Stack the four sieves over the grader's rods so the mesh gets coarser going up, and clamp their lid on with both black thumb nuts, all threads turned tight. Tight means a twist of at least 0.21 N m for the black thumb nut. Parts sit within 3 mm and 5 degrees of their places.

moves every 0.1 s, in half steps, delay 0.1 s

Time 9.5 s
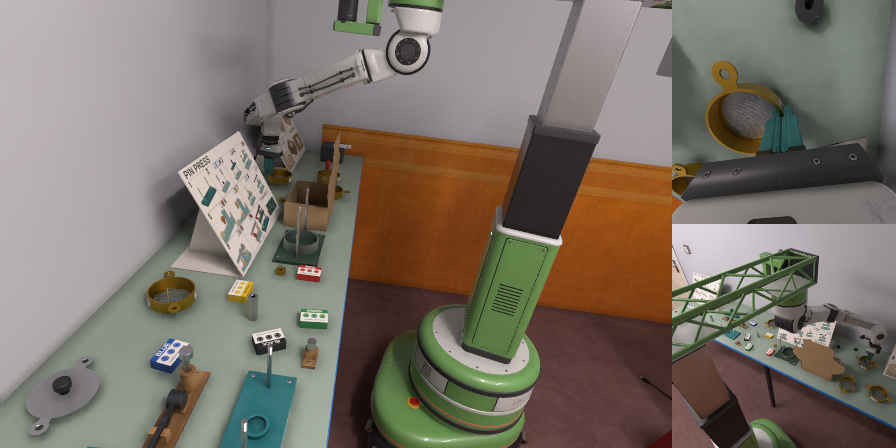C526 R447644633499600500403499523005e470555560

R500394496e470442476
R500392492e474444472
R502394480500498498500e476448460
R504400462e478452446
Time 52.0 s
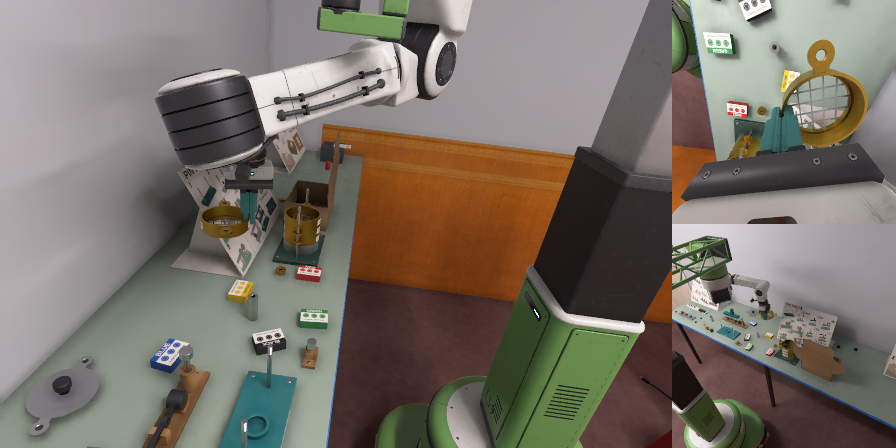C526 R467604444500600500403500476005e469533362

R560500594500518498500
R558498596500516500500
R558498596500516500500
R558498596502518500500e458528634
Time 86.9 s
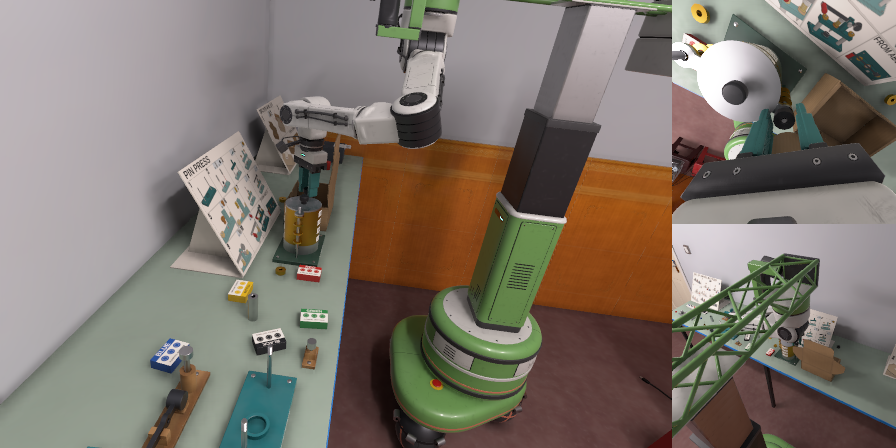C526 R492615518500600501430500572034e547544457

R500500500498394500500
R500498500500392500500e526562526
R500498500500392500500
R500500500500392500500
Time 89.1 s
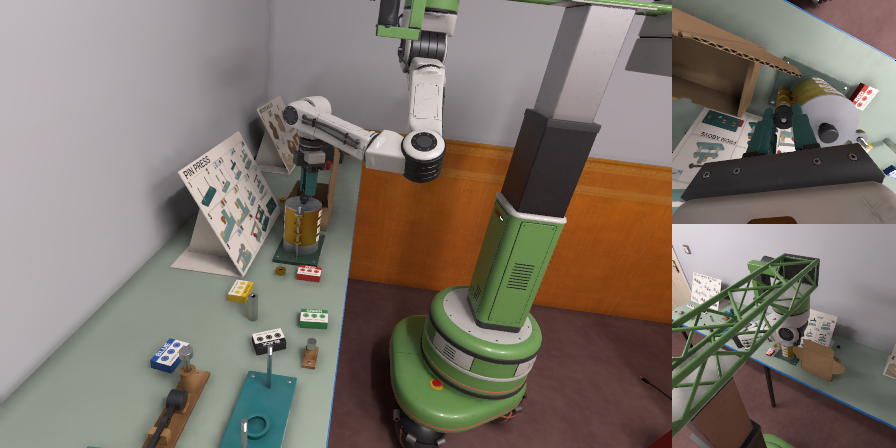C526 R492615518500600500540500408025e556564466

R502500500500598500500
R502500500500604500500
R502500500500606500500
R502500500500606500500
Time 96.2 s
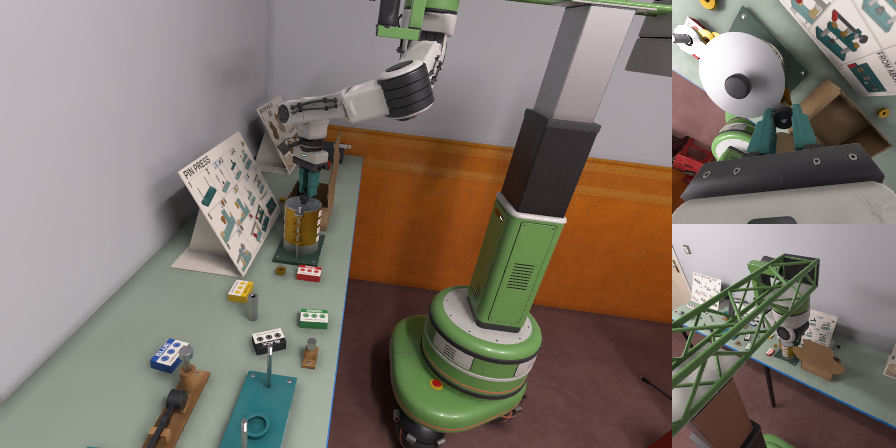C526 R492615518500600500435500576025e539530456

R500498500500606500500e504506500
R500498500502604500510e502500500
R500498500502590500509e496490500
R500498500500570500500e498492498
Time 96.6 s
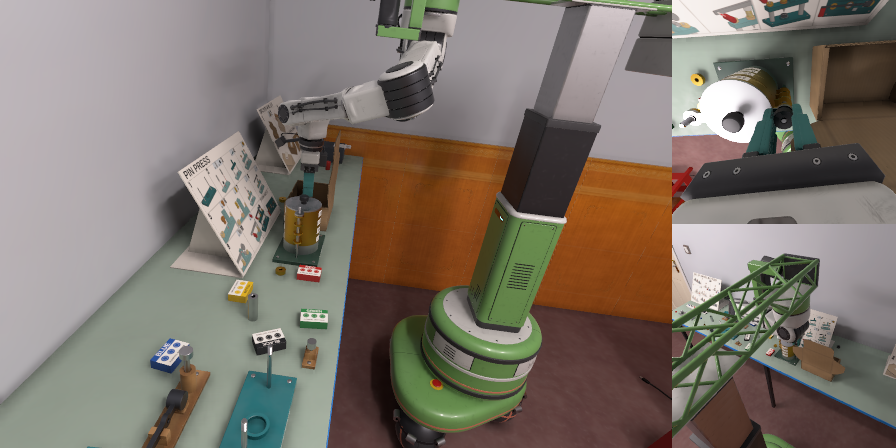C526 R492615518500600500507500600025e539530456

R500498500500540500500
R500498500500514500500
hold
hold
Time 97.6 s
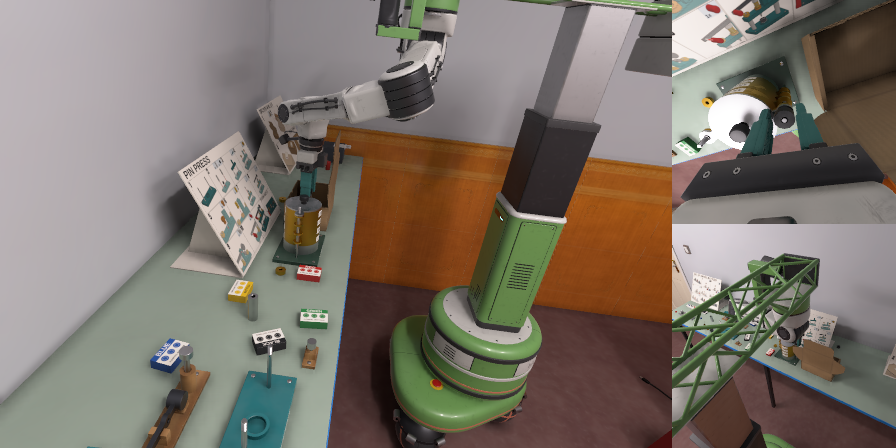C526 R492615518500600500519500598034e540531456

R500500502500396500500
R500500500500396500500
R500500500500396500500
R500500500498396500500e526558516
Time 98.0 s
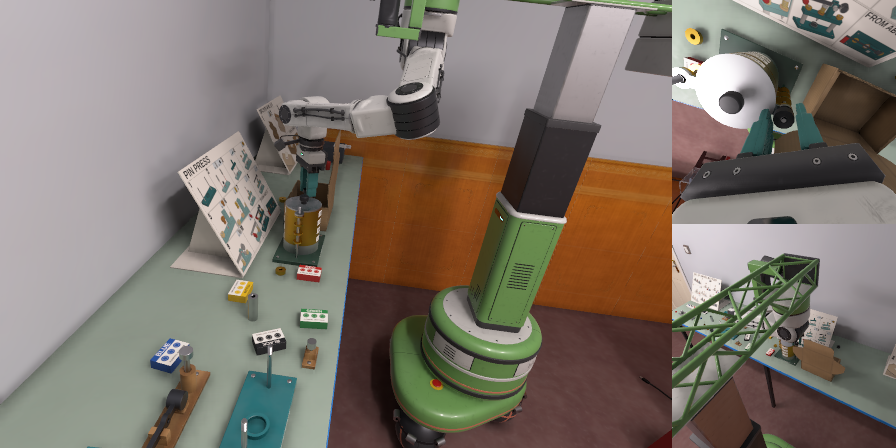C526 R492615518500600501447500585034e546541457

R500500502498396500500
R500500500498394500500
R500498500500394500500
R500500500500396500500
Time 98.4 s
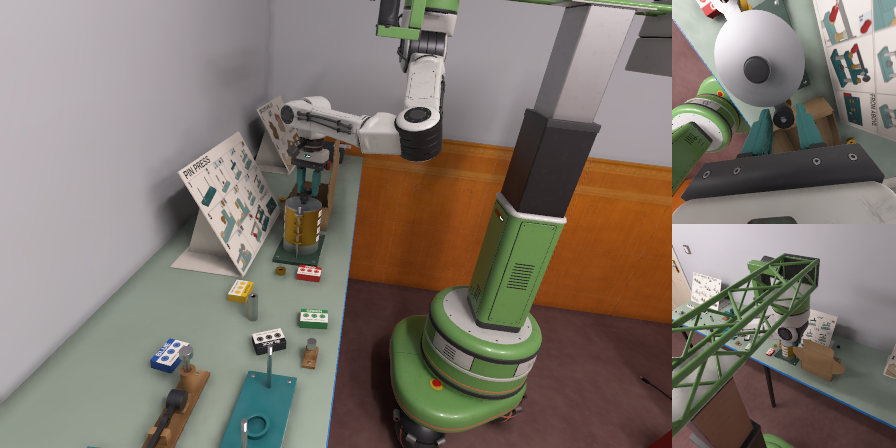C526 R492615518500600500403500523034e551553460

R500500500500396500500
R500500500500396500500e514540522
R502500502498396500500e504520512
R500498502498396498500e498508504
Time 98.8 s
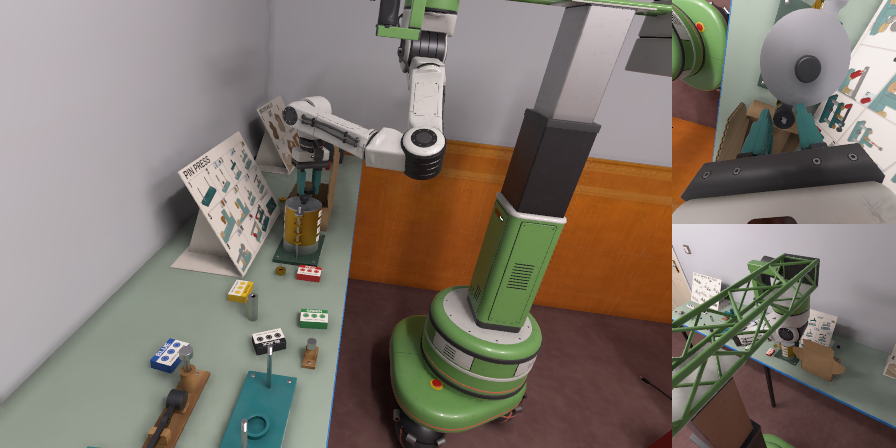C526 R492615518500600501415500447034e556564466

R500498500500394500500e498498500
R500500500500394500500e500494496
R500500500500396500500e500500500
R500500500500398500466e500502502
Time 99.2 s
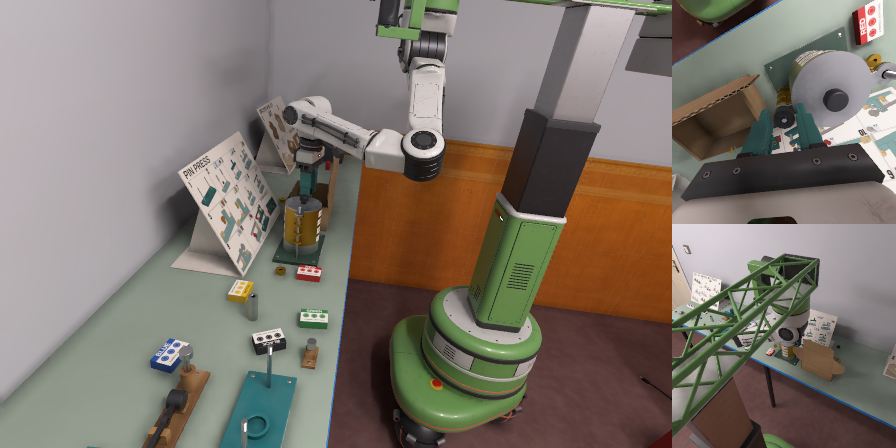C526 R492615518500600500477500403034e556564466

R500500500500410500500e500498498
R500500500500428500500e498496498
R500500500500458500500
hold
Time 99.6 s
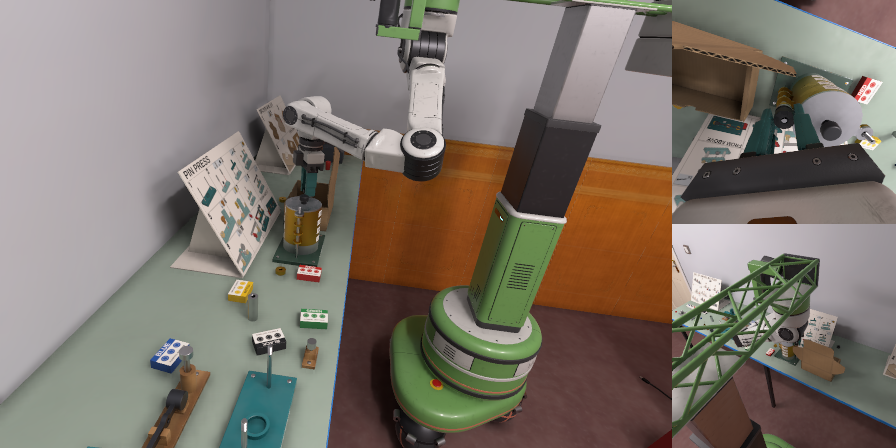C526 R492615518500600500542500409026e556564466

hold
hold
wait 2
R500498500500528500500
R500498500500560500500
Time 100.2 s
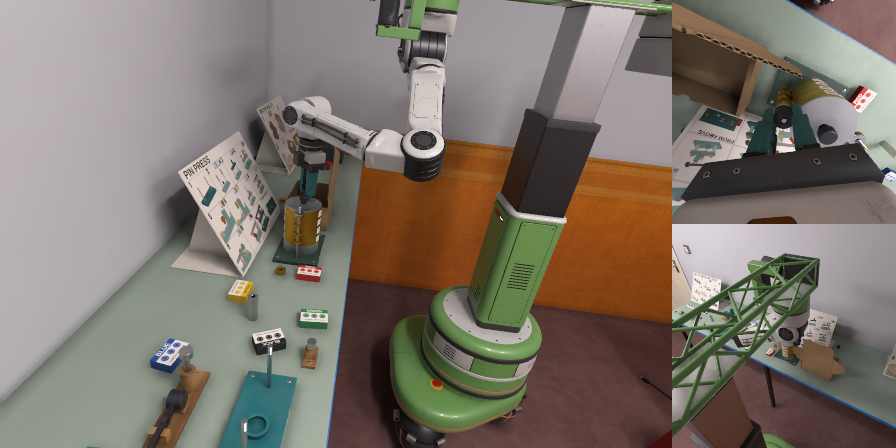C526 R492615518500600500548500412025e556564466

R502498500500584500500
R502498500500596500500
R502498500500604500500
R502498500500606500500
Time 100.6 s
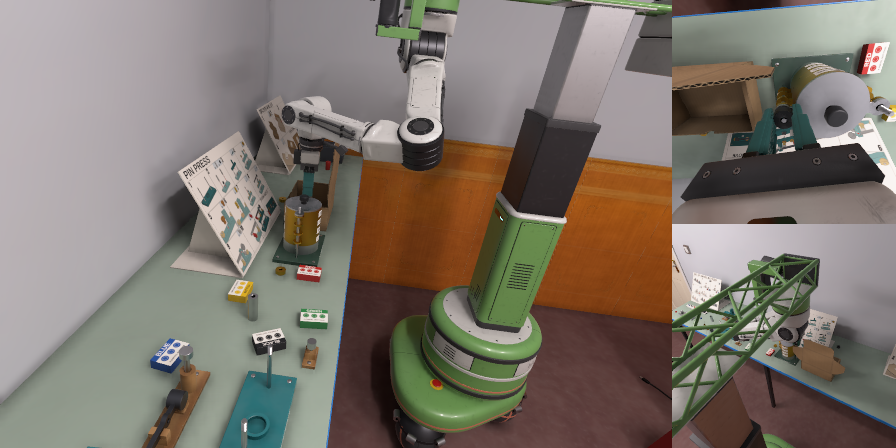C526 R492615518500600500493500400025e553556462

R502498500500604498500
R502498500500604498500e470440482
R502498500500606500500
R502498500500606500500
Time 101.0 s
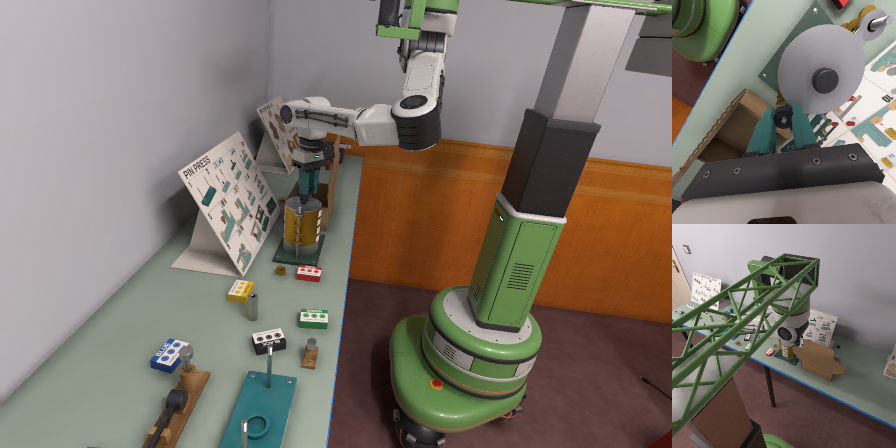C526 R492615518500600500424500435025e547544457

R500498500500604500500
R500498500500604500500
R500498500500604500500
R500498500500606500500e488478498
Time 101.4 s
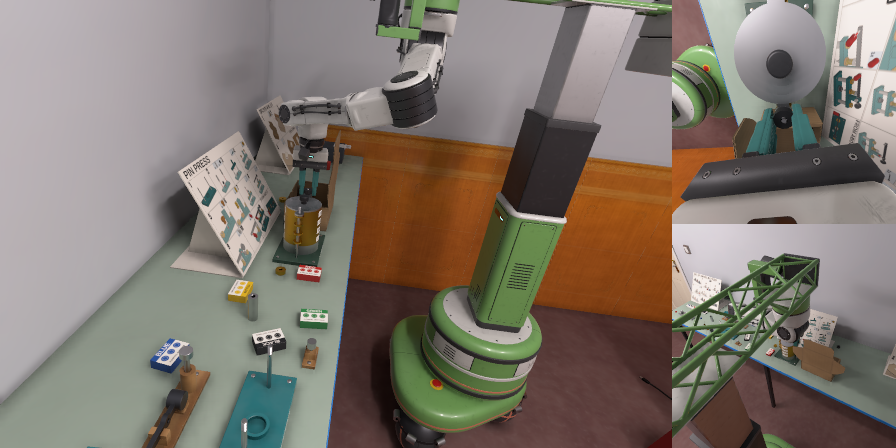C526 R492615518500600500400500507025e541533456

R500498500500606500500e490484500
R500498500500604500500e498498500
R500498500500604500500e500504502
R500498500500606500500e504506500
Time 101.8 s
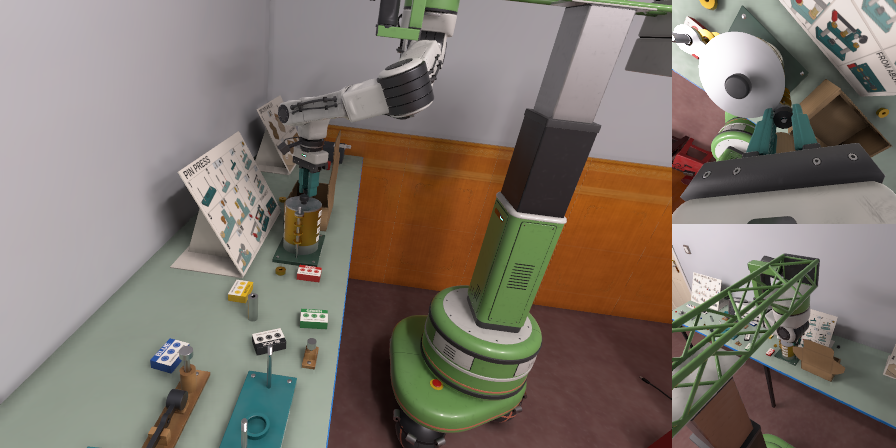C526 R492615518500600500435500576025e539529455

R500498500500606500500e498496500
R500498500500602500510e500500500
R500498500500590500509e496494500
R500498500500572500500e496494500
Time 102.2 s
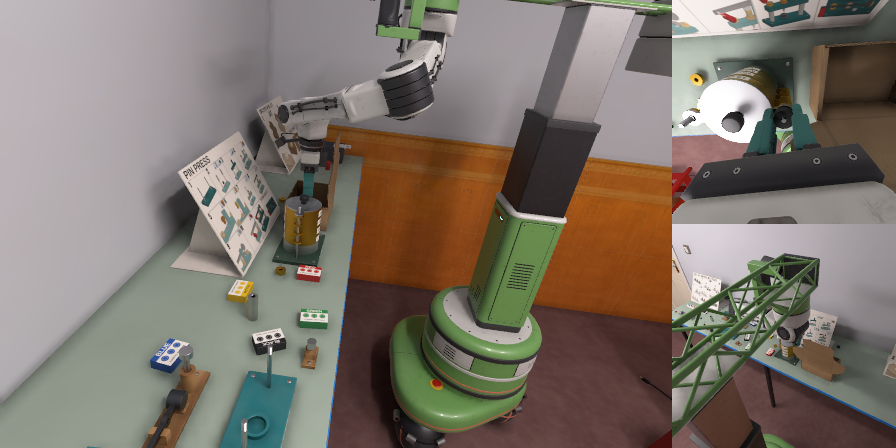C526 R492615518500600500506500600025e539530456

R500498500500542500500
hold
hold
hold
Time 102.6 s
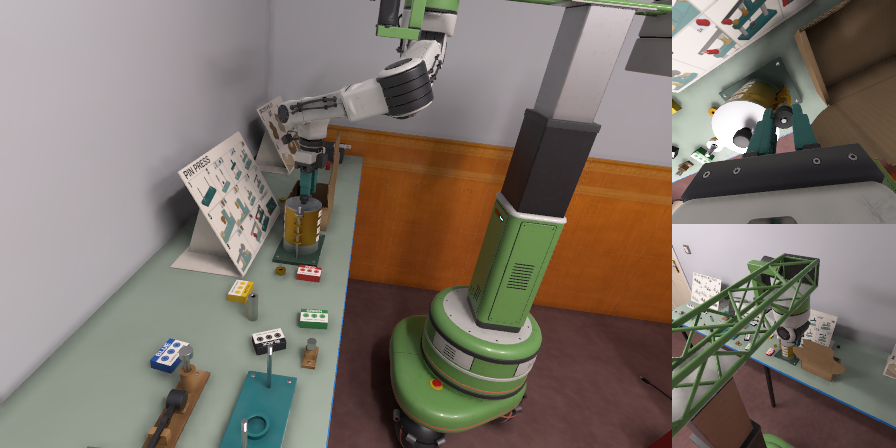C526 R492615518500600500540500592026e538529456

hold
hold
R500498500500472500500
R500498500500440500500
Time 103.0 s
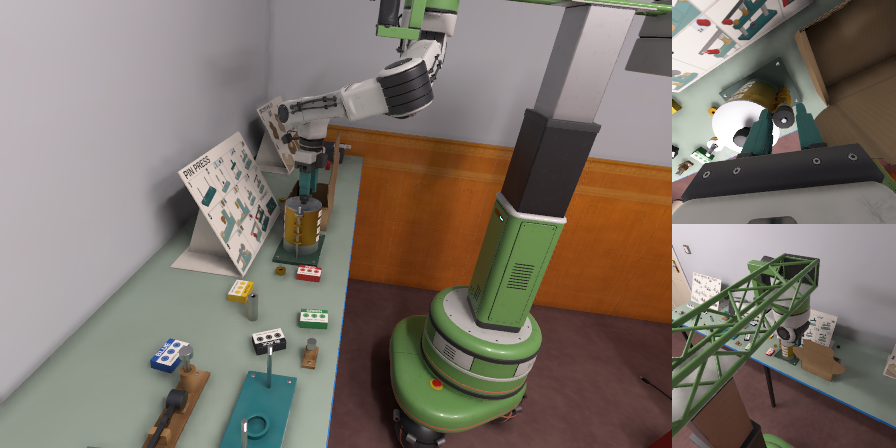C526 R492615518500600500537500593034e538528456

R502500500500416500500
R500500502500404500500e528550504
R500500502500398500500
R500500500498394500500
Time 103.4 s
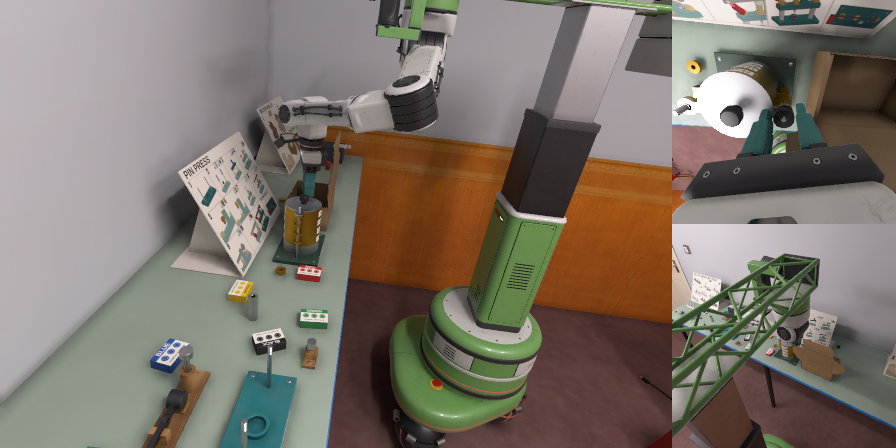C526 R492615518500600501474499597034e543536456

R500500500498394500500
R500500500500396500500
R500500500500396500500
R500500500498396500500
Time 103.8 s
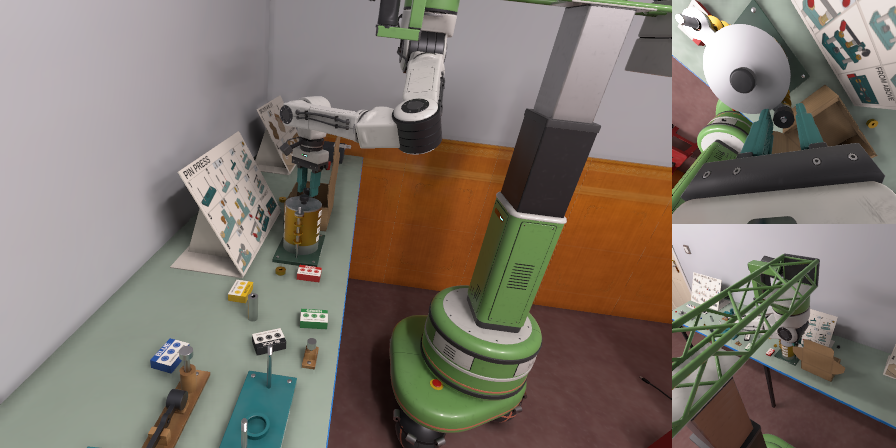C526 R492615518500600501413500550034e549547458

R500500502498396500500e526560524
R500500500500394500500
R500500500500394500500
R500498500500396500500e510532520
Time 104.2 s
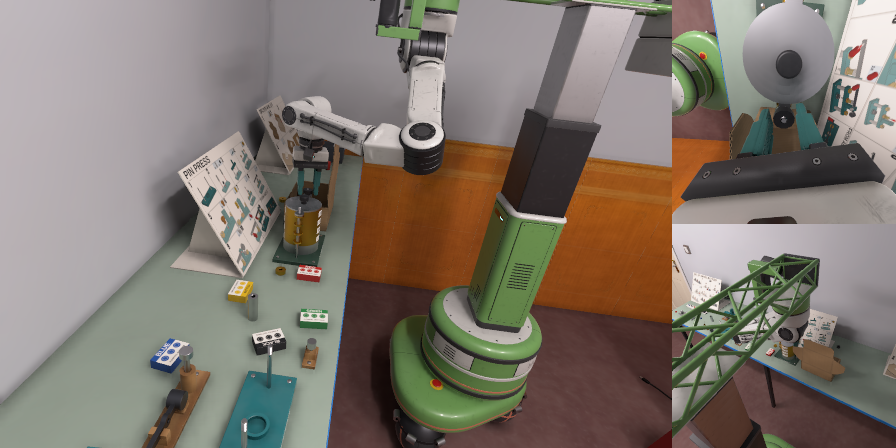C526 R492615518500600500404500474034e555560464

R502498502500396500500e502508506
R502500500498396498500e498500500
R500500500500394498500e498502502
R498500500500394500500e498498498
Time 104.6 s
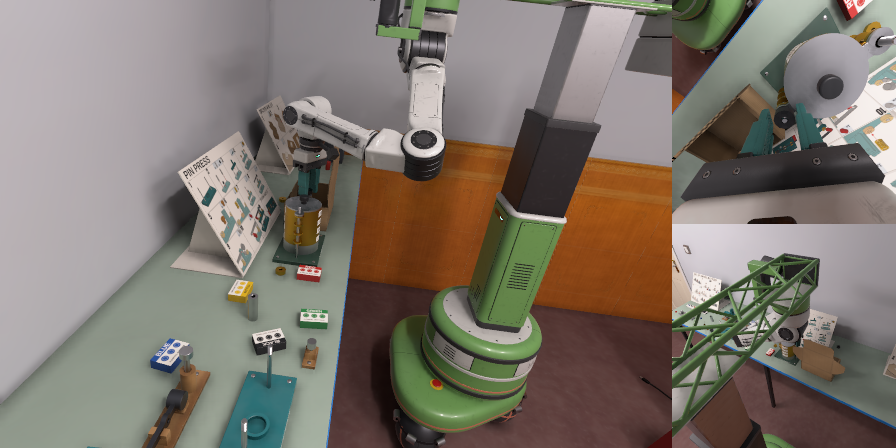C526 R492615518500600500450500413034e556564466

R500500500500396500500e498496496
R502500500500398500466e502502502
R502498500500410500500e502496498
R500498500500428500500
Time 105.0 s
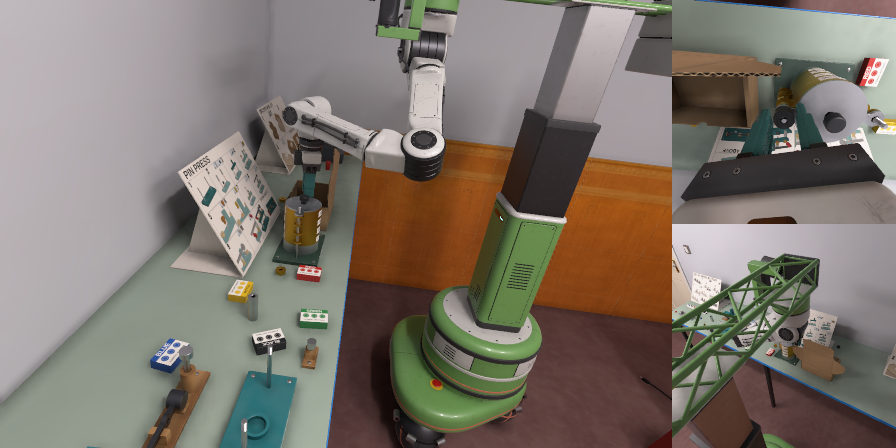C526 R492615518500600500524500403034e556564466

R500500500500460500500e500508506
R500500500500486500500
hold
hold
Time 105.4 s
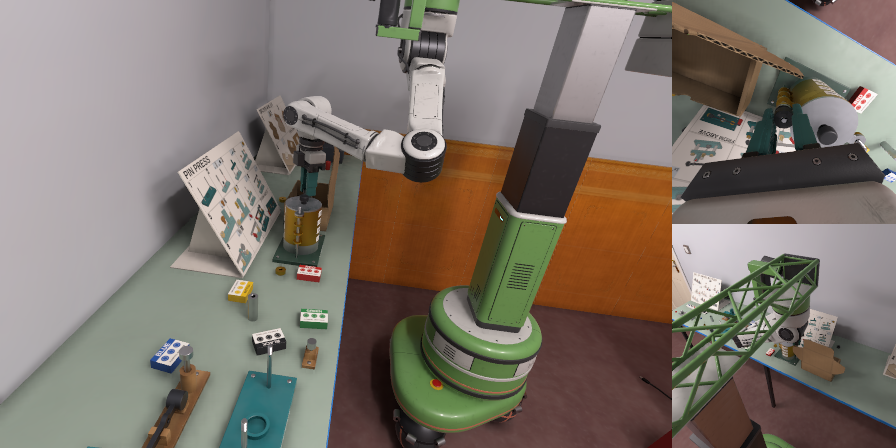C526 R492615518500600500548500412025e557565466

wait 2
R500500500500528500500
R500500500500558500500
R500500500500582500500
R500500500500598500500
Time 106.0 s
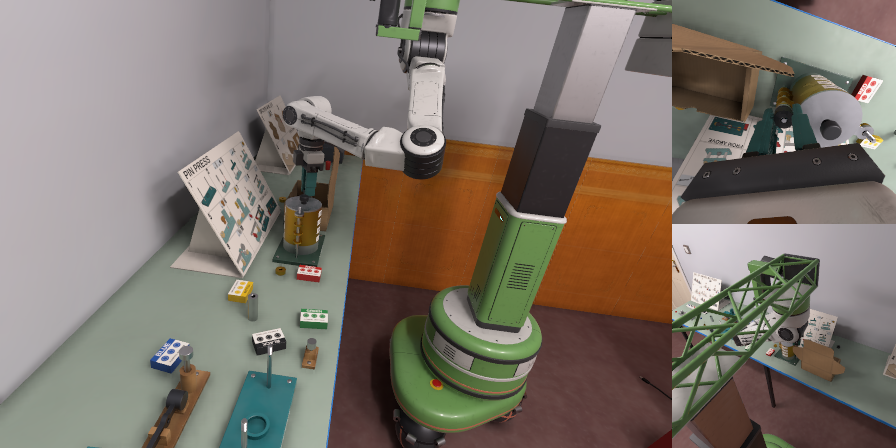C526 R492615518500600500529500404025e555562465

R500500500500604500500
R500500500500604500500
R500500500500604500500e472440480
R500500500500606500500
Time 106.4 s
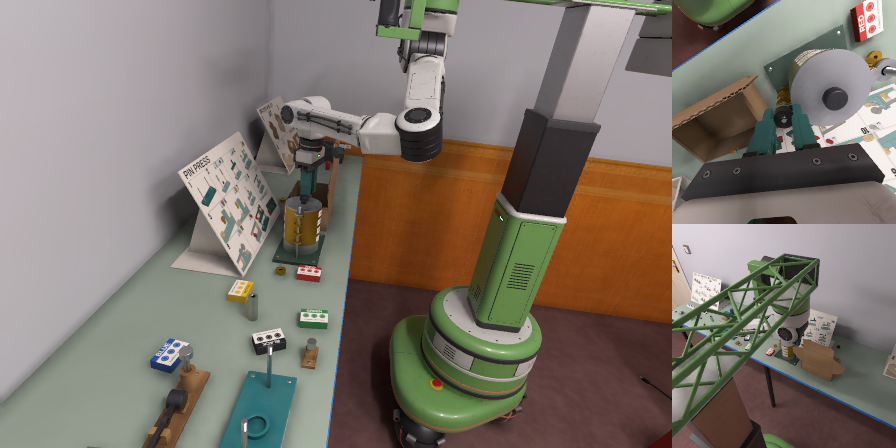C526 R492615518500600500456500410025e550550459

R500500500500606500500
R500500500500604500500
R500500500500604500500
R500500500500604500500
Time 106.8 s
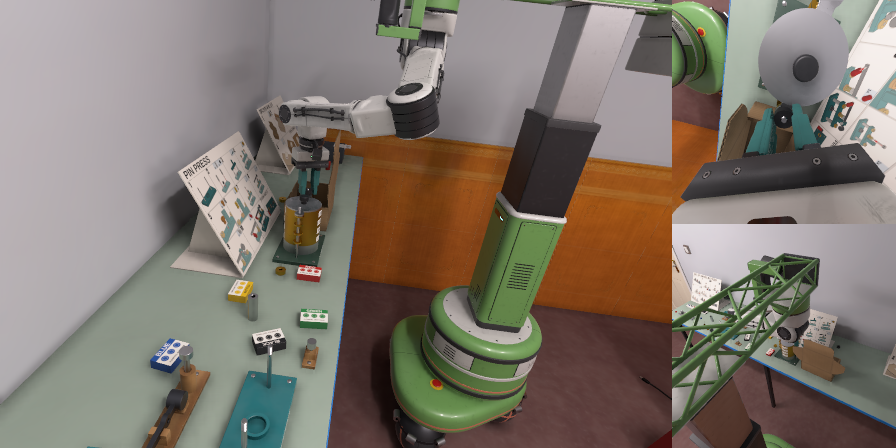C526 R492615518500600500405500468025e544538456

R500500500500604500500
R500500500500606500500e482470498
R500500500502606500500e494484498
R500500500500604500500e502504500
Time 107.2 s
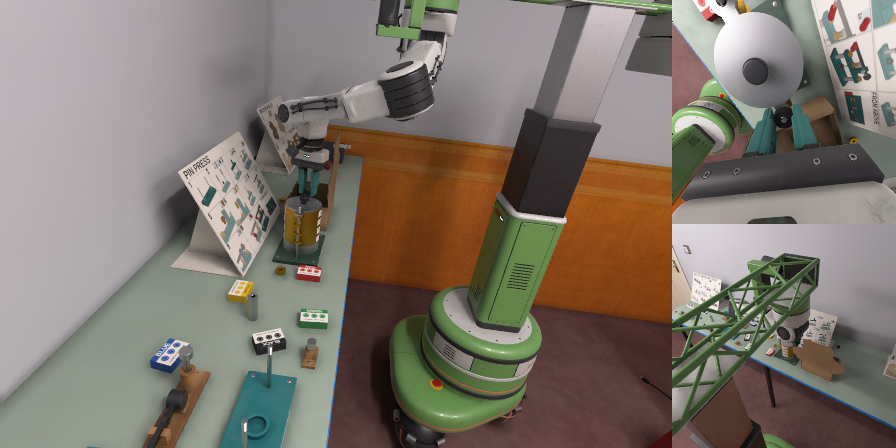C526 R492615518500600500410500544025e539529456

R500500500500604500500e500500500
R502500500500606500500e502502500
R502500500500606500500e502502500
R502498500500602500510e500498500
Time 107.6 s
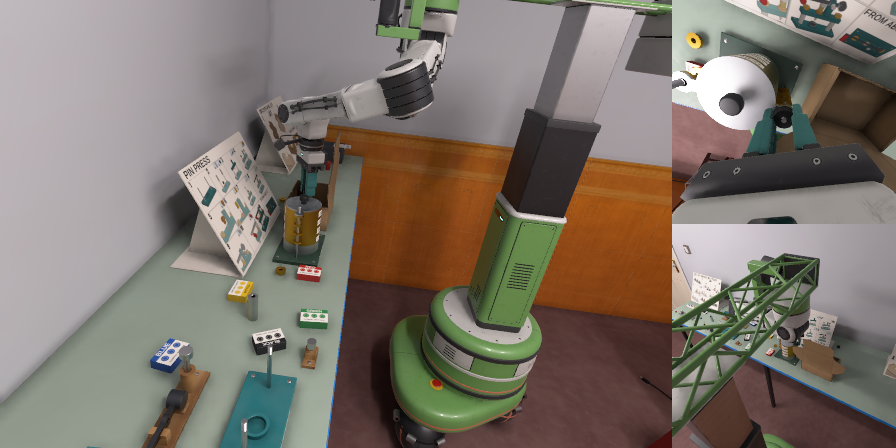C526 R492615518500600500468500595025e539529456

R502498500500590500509e498494500
R502498500500572500500e500498500
R502498500500540500500
R500498500500514500500e504506500
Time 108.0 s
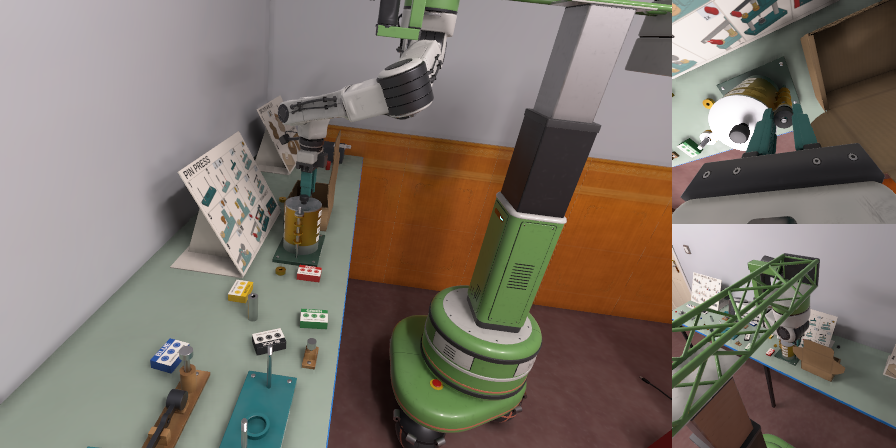C526 R492615518500600500533500594030e539529456

hold
hold
hold
hold
R500500500500472500500
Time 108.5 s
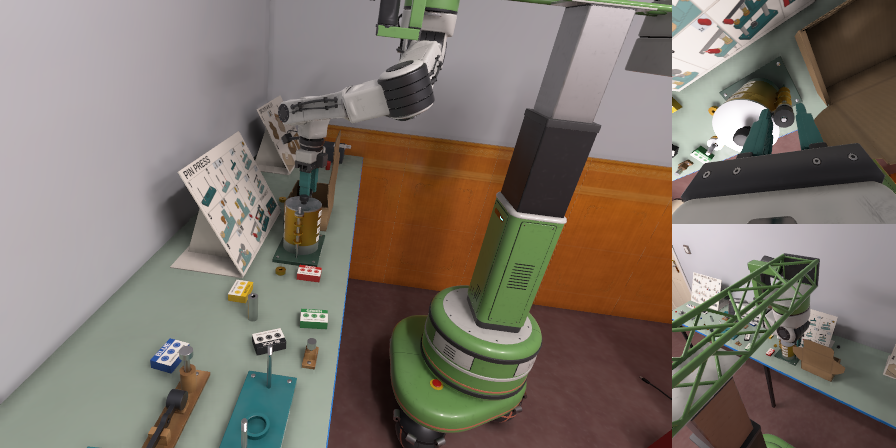C526 R492615518500600500539500592034e539529456

R500500500500440500500
R500500500500416500500
R500500500500404500500
R500500500500398500500
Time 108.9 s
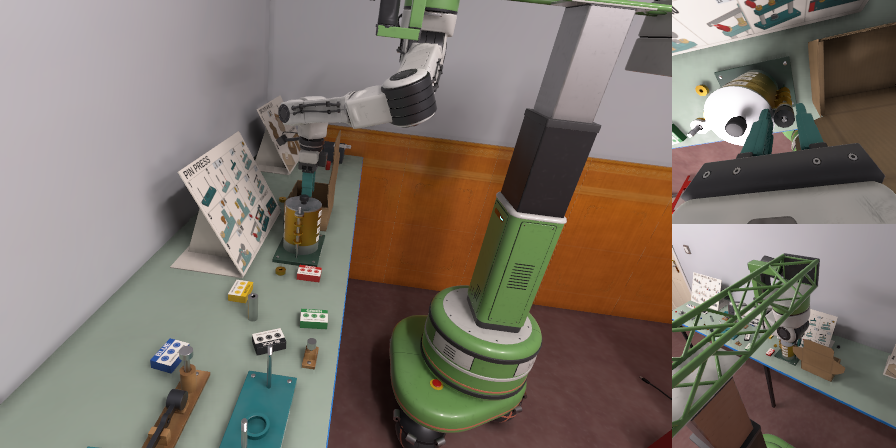C526 R492615518500600500502500600034e542534456

R500500500500394500500
R500500502498394500500
R502500502498396500500
R500500500500396500500
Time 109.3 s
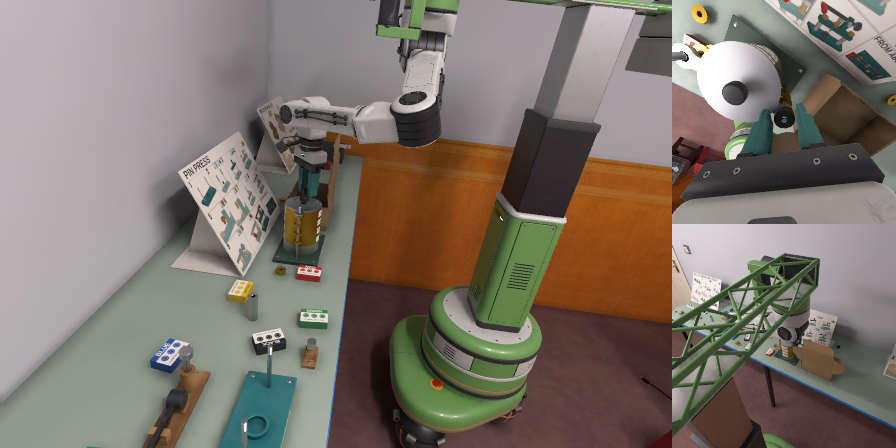C526 R492615518500600500431500572034e548545458

R500500500500396500500
R500500500500396500500e524560528
R500498500500394500500
R500498500498394500500
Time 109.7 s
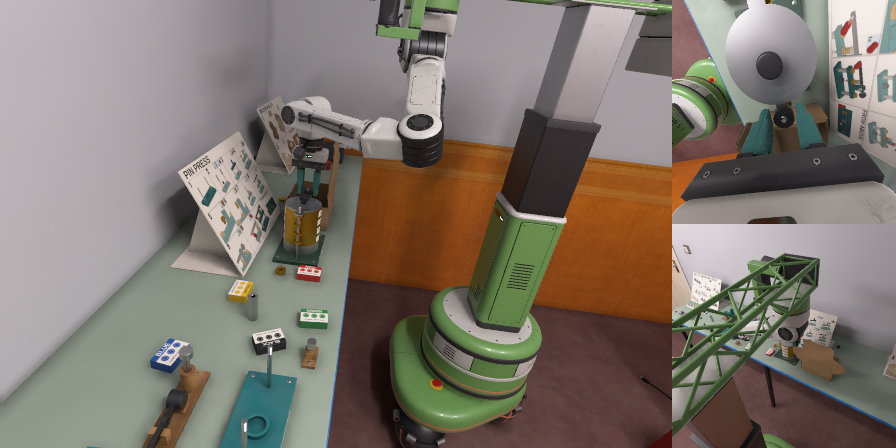C526 R492615518500600501400500503034e553557462

R500500502498396500500e508528516
R500500500500396500500e502508504
R500500498500396498500e500504502
R500500500500396498500e500506504
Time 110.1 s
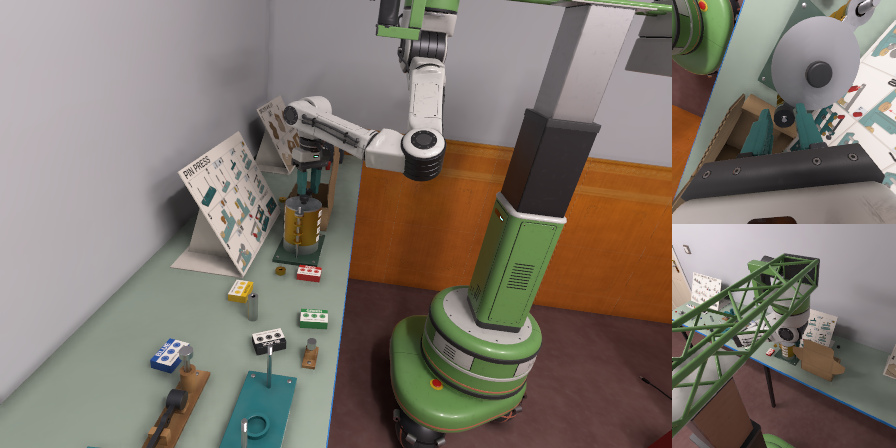C526 R492615518500600500428500431034e556564466

R500500502500396500500e498498500
R500500500500394500500e498496498
R500500500500396500466e500502502
R500498500500410500500e498498500
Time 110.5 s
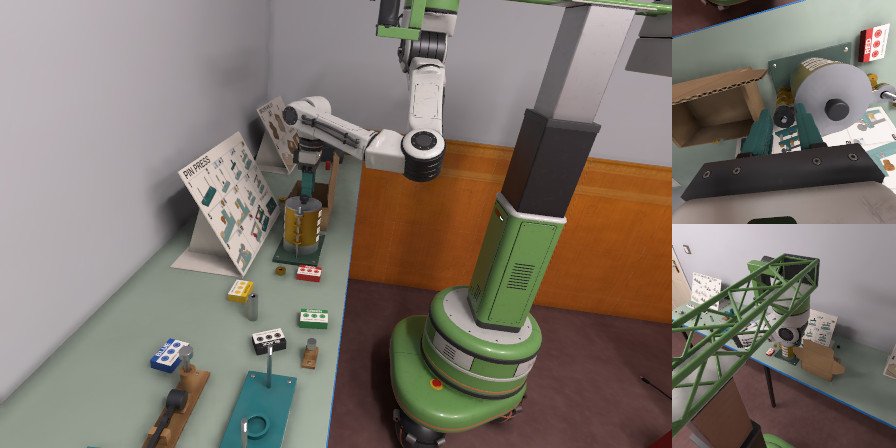C526 R492615518500600500498500400034e556565466

R502498500500430500500e502504502
R502500500500460500500
hold
R500500500500498500500
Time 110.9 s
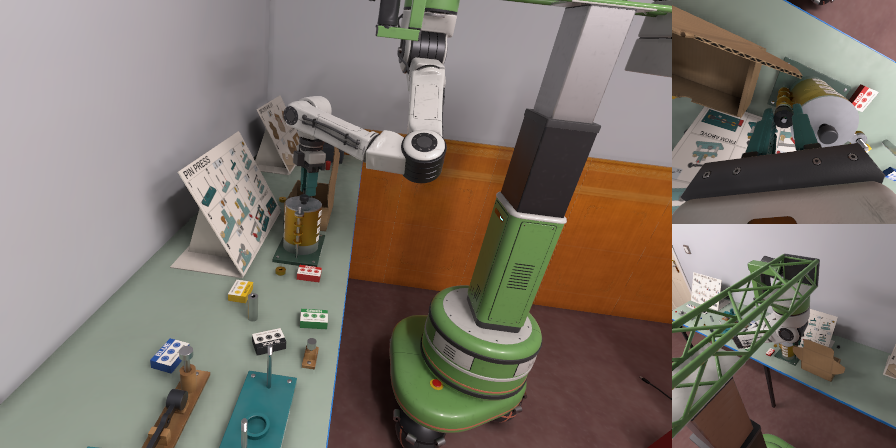C526 R492615518500600500548500412026e557566467

hold
hold
hold
R500500500500530500500
R500500500500562500500
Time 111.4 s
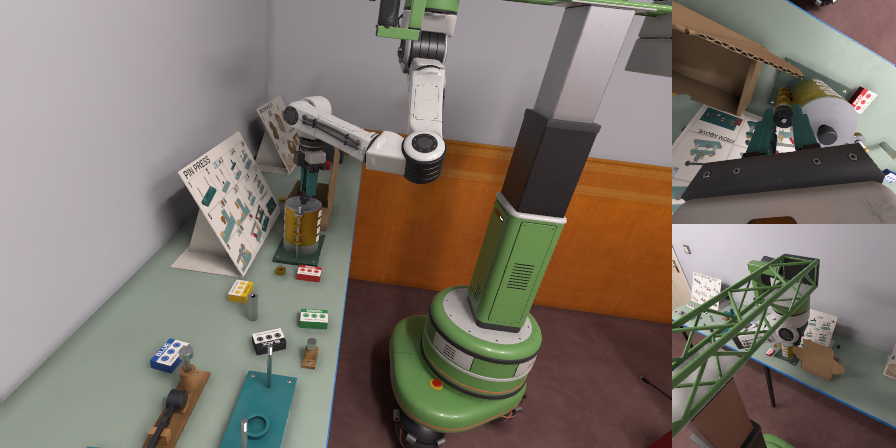C526 R492615518500600500546500411025e557566467

R500500500500586500500
R500500500500600500500
R500500500500608500500e472436472
R500500500500610500500
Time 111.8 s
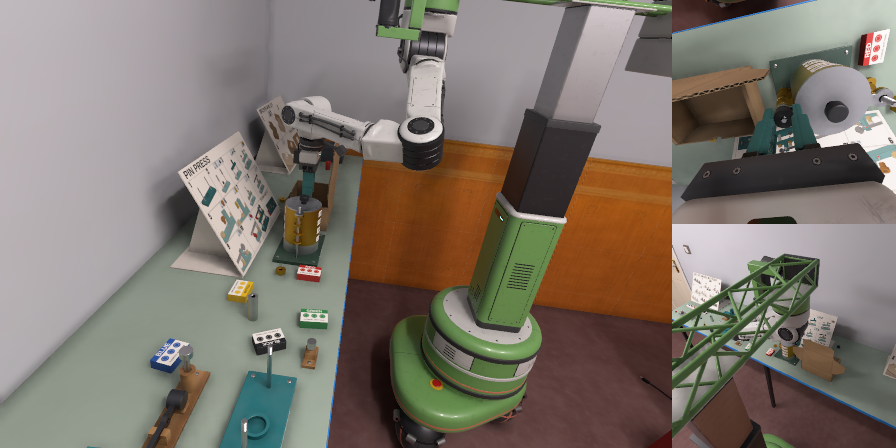C526 R492615518500600500481500402025e553557462

R500500500500608500500
R500500500500608500500
R500500500500610500500
R500500500500610500500
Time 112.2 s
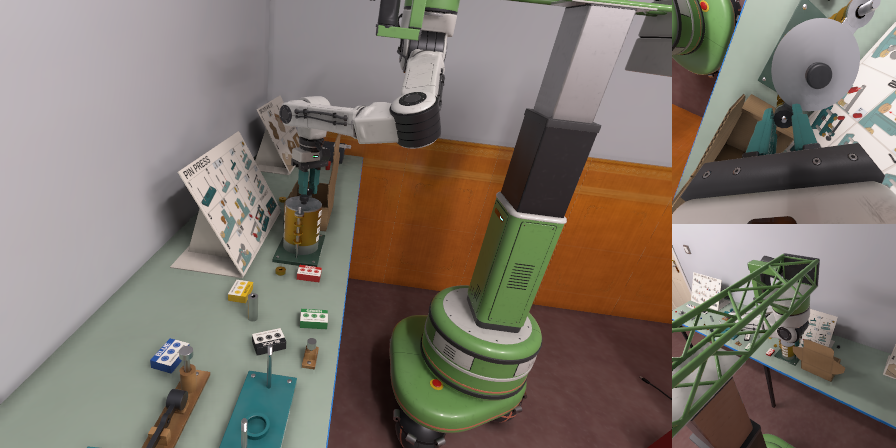C526 R492615518500600500416500446025e547544457

R500500502500610500500
R500500502500608500500
R500500502500608500500
R500500500502610500500e488474498
